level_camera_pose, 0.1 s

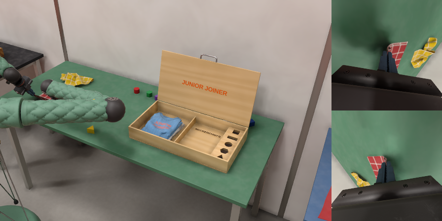R -593 1117 1698, 24 87 44, -42 50 -76, 2. L -850 1116 1839, 24 87 44, 42 -50 76, 2. Base. Camera 1172, 0 56 83, 100 0 0
R352779675524587544458550424002 L288779710524587544542450576002 B500500500

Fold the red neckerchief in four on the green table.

R350783670524587543458550424005 L285783706524587544542450576004
